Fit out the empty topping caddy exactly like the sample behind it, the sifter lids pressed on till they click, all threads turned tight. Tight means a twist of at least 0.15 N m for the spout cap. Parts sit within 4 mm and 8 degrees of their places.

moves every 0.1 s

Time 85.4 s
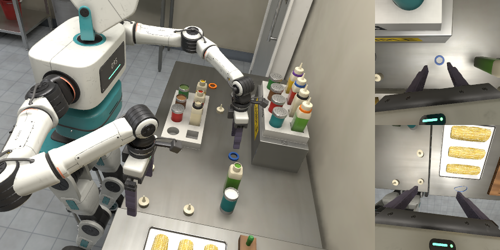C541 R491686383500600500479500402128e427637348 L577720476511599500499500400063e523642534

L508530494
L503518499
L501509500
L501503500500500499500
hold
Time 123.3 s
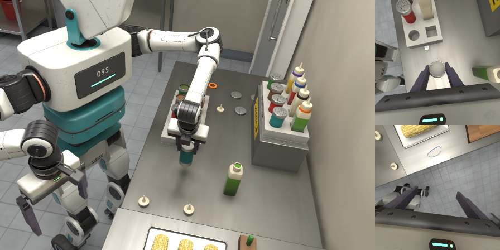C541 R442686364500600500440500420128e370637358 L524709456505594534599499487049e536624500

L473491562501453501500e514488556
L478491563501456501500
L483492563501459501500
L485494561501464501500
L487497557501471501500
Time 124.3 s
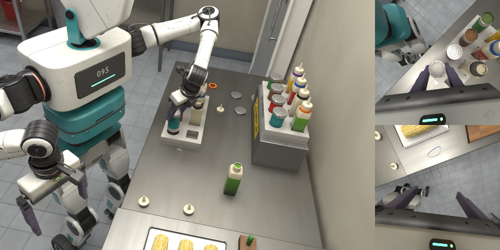C541 R442686364500600500440500420128e370637358 L512709498476594526572500569049e538625552

L500500500
hold
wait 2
L500503499
L500506499501500501500e502500495
L500509499e502500495
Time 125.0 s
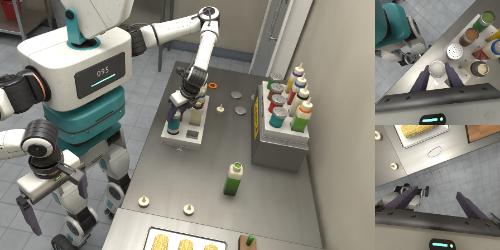C541 R442686364500600500440500420128e370637358 L512710498475593526573500569049e538625551

L500512500e502502497
L500516500
L500519500e504513498
L500516500e503513499
L500511500e502510501
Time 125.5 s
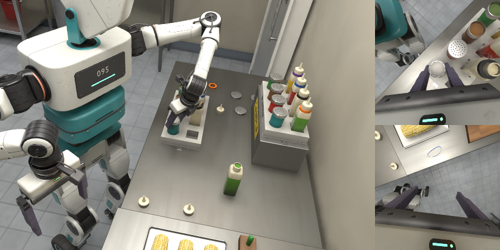C541 R442686364500600500440500420128e370637358 L512719498475593527572500569049e540630549

L500506500
hold
hold
hold
L500501500499500500513
hold
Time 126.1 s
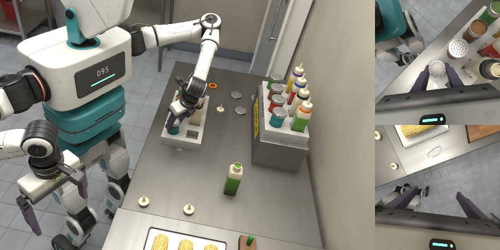C541 R442686364500600500440500420128e370637358 L511720498475593526572500569049e540631549

L500501499500500500500
hold
hold
hold
hold
hold
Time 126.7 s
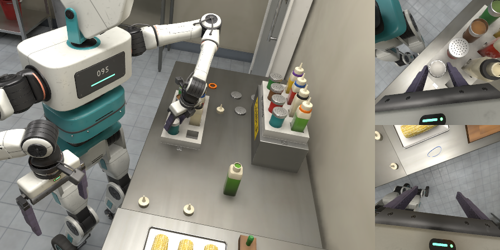C541 R442686364500600500440500420128e370637358 L511721498475593526572500569062e540631549

L500491500
L501481500
L503472497499499500500
L507467491499498500504
L519470476499495498500
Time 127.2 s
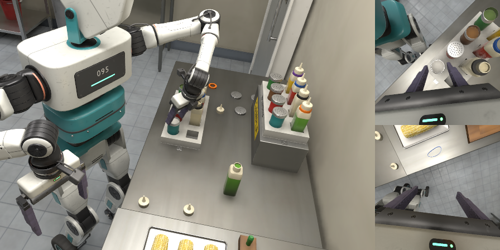C541 R442686364500600500440500420128e370637358 L513709496475594524571501570062e539627551

L531478461497492497500
L538485453496488495500e503488473
L540490450495486494500e502488470
L542491449495484493500
L542491449495483492500
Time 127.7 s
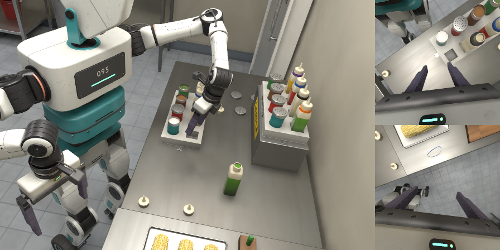C541 R442686364500600500440500420128e370637358 L531701474479597514556500583066e540622536

L543491449495483491500
L543491449495483490500
L543491450496484490500
L543491450497485491500
L541493452497487492500
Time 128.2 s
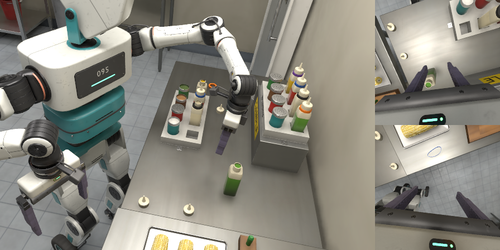C541 R442686364500600500440500420128e370637358 L557695444493600502525500597066e539621514

L538497457498489493500
L527505470499493495500
L515511483499497497500
L507511494
L503507499
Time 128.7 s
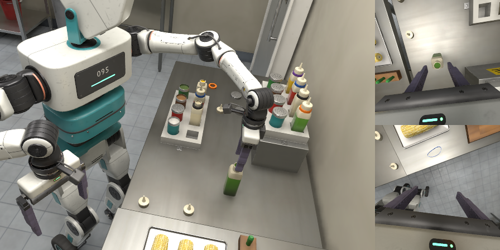C541 R442686364500600500441500420128e370637358 L569697431499600500514500599066e536626497

L501503500
hold
hold
hold
L500514499500500499500
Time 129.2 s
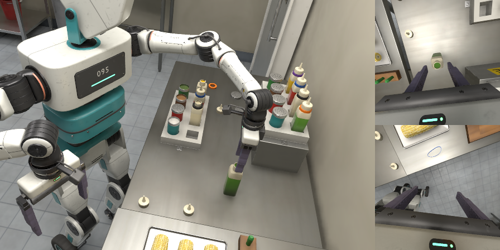C541 R442686364500600500440500420128e370637358 L570698430500600500514500599066e536626498

L499529499e502509499
L499538500e502512498
L500536499e502515498
L500528500
L500518500500500500460
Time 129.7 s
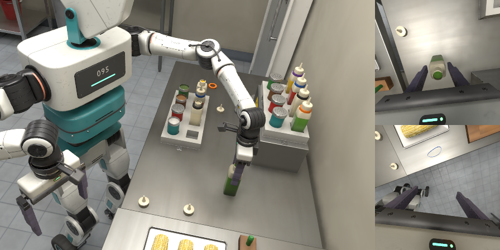C541 R442686364500600500440500420128e370637358 L569716430500600500515500599066e537633497

L500510500500500499460
L500504500500500499460
L501501500
hold
L499500500500500501460
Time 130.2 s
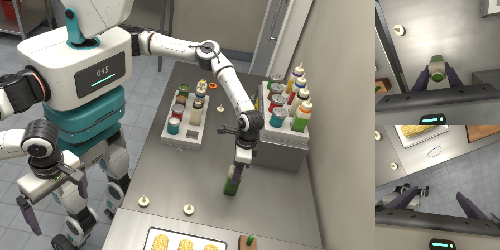C541 R442686364500600500440500420128e370637358 L570718430501600500514500599047e537634496

L499500500500500500490
L500500500500500500490
L500500500500500500490
hold
hold
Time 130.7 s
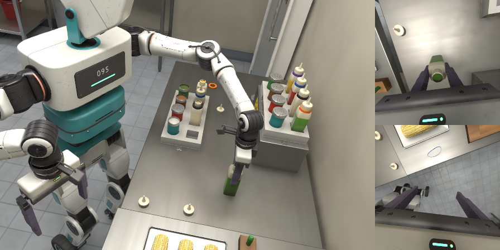C541 R442686364500600500440500420128e370637358 L569718430501600500514500599047e537634497

L499492503500501501500
L495484508500504501500
L487479523499513500500
L478478540499523500500
L473481551500533500500
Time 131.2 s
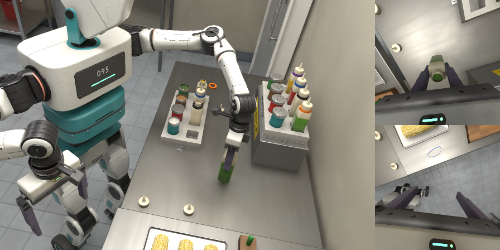C541 R442686364500600500440500420128e370637358 L562709443501600499539501592047e540627511

L470486555501541501500
L468489556501546501500
L468488557501548501500
L468488558501548501500e492501558
L469489557501546501500e487503558
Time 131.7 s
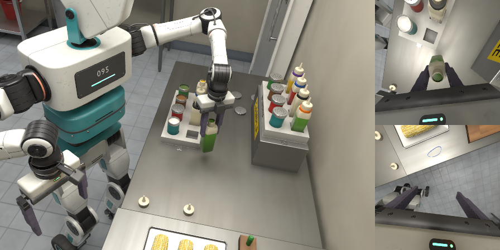C541 R442686364500600500440500420128e370637358 L545703473501600498596500529047e539624545

L469491555501540501500e484508555
L471494552502533501500
L479501539502522501500
L488509522501511501500
L495509509501505501500
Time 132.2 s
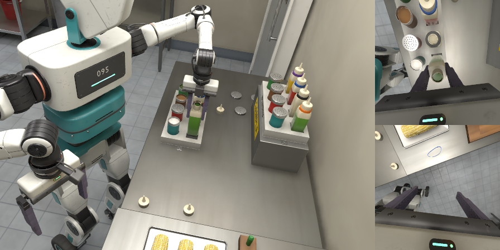C541 R442686364500600500440500420128e370637358 L533703493500600499599500486047e531630568

L499506503
hold
hold
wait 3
L500503499499499499500
L501506498
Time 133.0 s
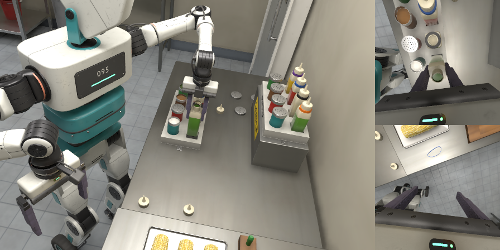C541 R442686364500600500440500420128e370637358 L533705493500600499599500485047e531631569

L501509499
L500512500
L499517500
L500519500
L500516500
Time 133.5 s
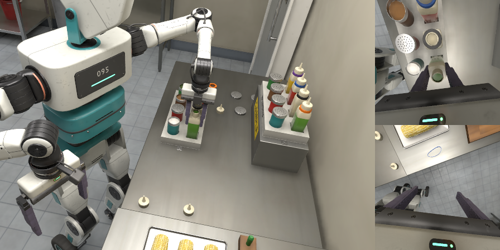C541 R442686364500600500440500420128e370637358 L533712493500600499599500485047e532634568

L500511500
L500505500
L500501500
hold
hold
L500501500500500499513
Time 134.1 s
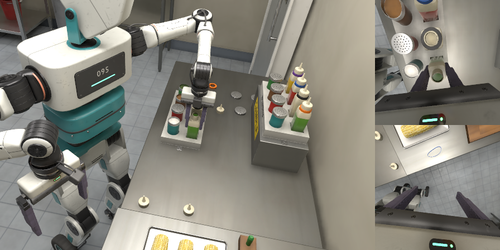C541 R442686364500600500440500420128e370637358 L533716493500600499599500485047e533634568

hold
hold
hold
hold
hold
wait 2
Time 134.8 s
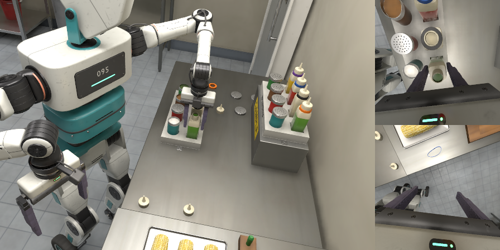C541 R442686364500600500440500420128e370637358 L533717493501600499599499485060e533634568

L500491500500500501500
L500479500
L502464503500499501500e494489507
L505455508500497500503
L515460523502493500500
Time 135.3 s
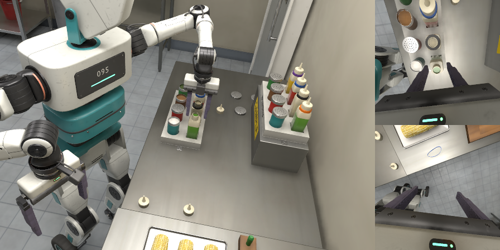C541 R442686364500600500440500420128e370637358 L535700496500600498599499489060e530631571

L526472540503490500500
L533485550503486500500
L536495555504483500500
L536501558505481501500
L534503560506480501500
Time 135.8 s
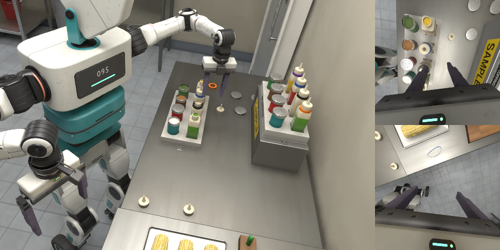C541 R442686364500600500440500420128e370637358 L551694521499600503599501515063e519641585

L530504562506479501500
L525504564506478501500
L520504566506478501500
L515504567506477501500e484516510
L509505568506477502500e484514510
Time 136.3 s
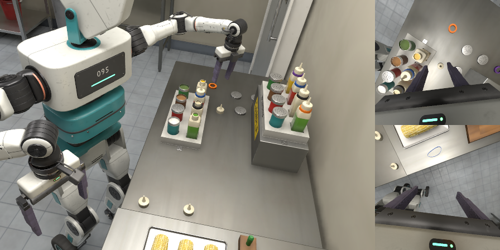C541 R442686364500600500440500420128e370637358 L563696559491599510582501557063e510650592

L505505568505478502500e483504511
L501508568505479503500e484499510
L499513566505479503500e487497508
L499524560504481503500e488494507
L499536552504483502500
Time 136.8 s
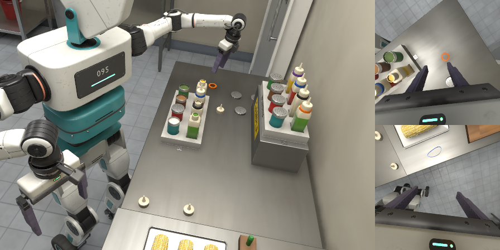C541 R442686364500600500440500420128e370637358 L563705593481598510555502583063e502650597

L499547539504485502500
L499553527503487502500
L499546515502491501500
L499533506502496500500
L500518502501499499500
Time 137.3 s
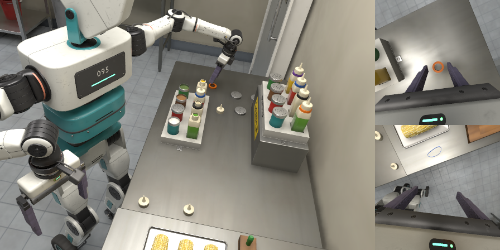C541 R442686364500600500440500420128e370637358 L562727603476597510540501592063e504648596

L500508501
hold
L500501500
hold
hold
L500510500501499500500
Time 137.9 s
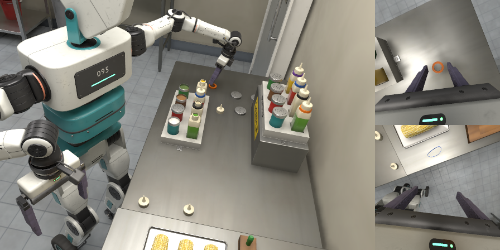C541 R442686364500600500440500420128e370637358 L562729603477597510540500592063e504648596

L500520500
L501519499
L501512500500500500460
L500506500500500500460
L500503500500500500460
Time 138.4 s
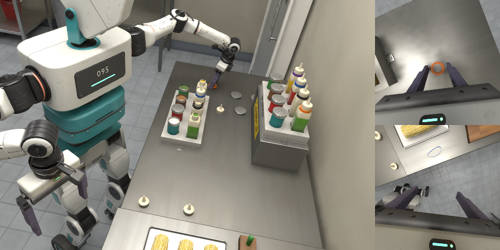C541 R442686364500600500440500420128e370637358 L562736603476597511539500592049e507648594

L500501500500500500460
L500501500500500500460
L500501500500500500490
L500501500500500500490
L500501500500500500490
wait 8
L500492499e495503502
L500481497e493504504
L500465489e494503504
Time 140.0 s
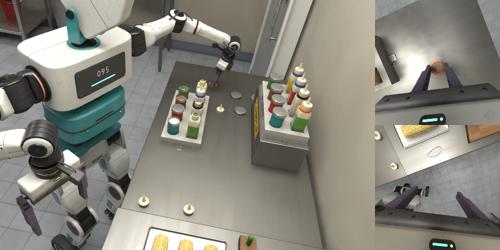C541 R442686364500600500440500420128e370637358 L562732602477597510539500592043e505649595

L500454479
L500454465
L500461453
L501470443
L500478438499501501500
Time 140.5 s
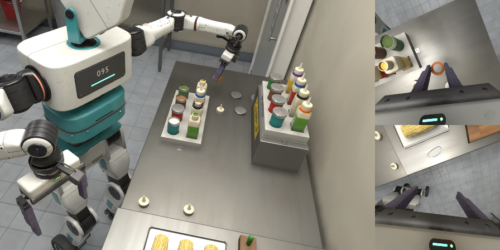C541 R442686364500600500440500420128e370637358 L563711582477597511539499592043e506648595

L498484437
L496486437499500501500
L492487436
L488487437
L483487439
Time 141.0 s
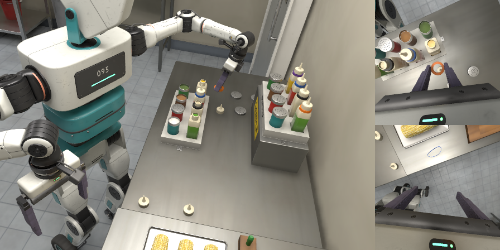C541 R442686364500600500440500420128e370637358 L560702547477597511540499592043e518644587

L478487440
L474487442e518490479
L470487443e518487478
L467486444
L465487446
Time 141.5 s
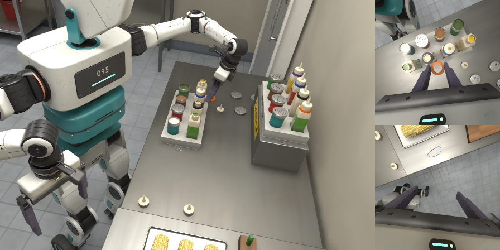C541 R442686364500600500440500420128e370637358 L546695515477597511540499592043e528638575

L466490448499500501500
L469493453
L477502466
L487509481e505496489
L495509493
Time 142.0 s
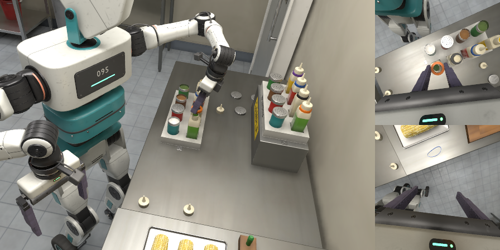C541 R442686364500600500440500420128e370637358 L533693495476597511540499592043e536634561

L499505498
L500503499
hold
hold
hold
hold
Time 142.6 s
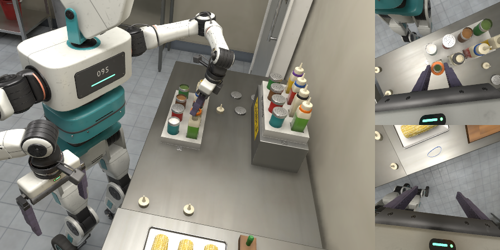C541 R442686364500600500440500420128e370637358 L532695494476597510540500592043e536634561

L501504500
L501507500
L501509500
L500511500
L500513500
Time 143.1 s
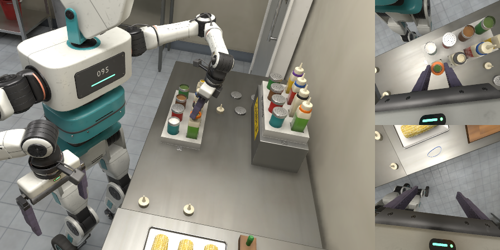C541 R442686364500600500440500420128e370637358 L532700494476597510540500592043e536635561

L500513500
L500510500
L500506500500500499500
L500503500
hold
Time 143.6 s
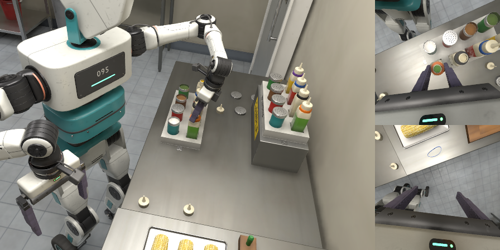C541 R442686364500600500440500420128e370637358 L533704494477597510540500592043e536636561

hold
L500500500500500500514
hold
hold
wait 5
L499491499
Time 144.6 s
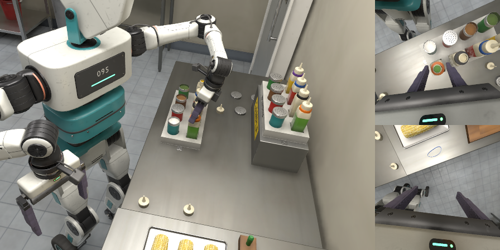C541 R442686364500600500440500420128e370637358 L533704494477597510540500592057e536636561

L497483495500500500497
L490479480500499499500
L481480464499497499500
L474485450499495497500e511483457
L471491443498494496500e509482449
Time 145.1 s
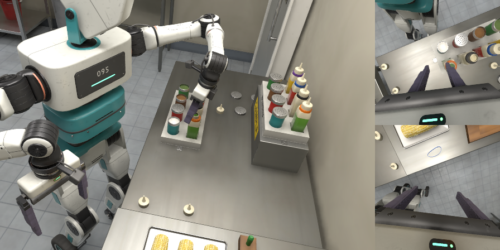C541 R442686364500600500440500420128e370637358 L525694479479597509536499593054e540631548

L469497441498493496500e506485445
L469501440498491496500e502488442
L470507440497491495500e497491440
L470512441497491495500e492494440
L471517442498491495500
